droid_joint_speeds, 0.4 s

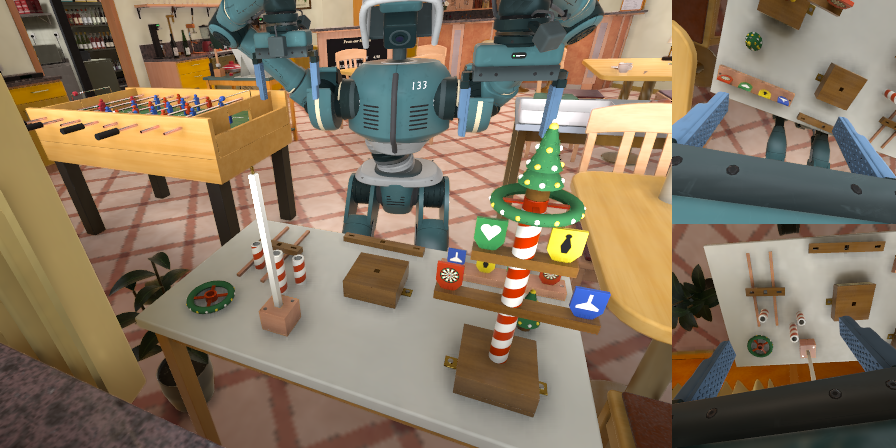R joints 153 43 -118 101 -44 101 -129, 361 -209 411, 0 0 -100, 0 100 0, 110. L joints 134 24 -122 62 -51 100 -150, 530 206 385, 0 0 -100, 0 -100 0, 110. Torso joints 282. Base. Camera 1144 94 550, -84 -23 -49, -24 97 -5

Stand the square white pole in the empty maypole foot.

[0.00, 0.00, 0.00, 0.00, 0.00, 0.00, 0.00, 0.00, 0.00, 0.01, 0.00, 0.01, 0.00, 0.00, 0.00, 0.00, 0.000, 0.013, -0.050, 0.111]
